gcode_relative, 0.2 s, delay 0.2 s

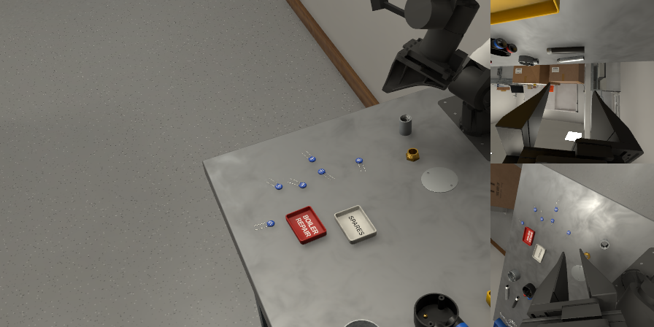R 230 -324 146, 44 -4 -90, -70 -63 -32, 26. L 285 315 137, 82 -19 -55, 32 94 14, 75. Camera 685 635 960, -13 -73 -67, -94 30 -14

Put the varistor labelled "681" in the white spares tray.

T1 G91 G1 X12.7 Y-0.7 Z-19.2 A9.9 B0.9 C-4.7 S26.1
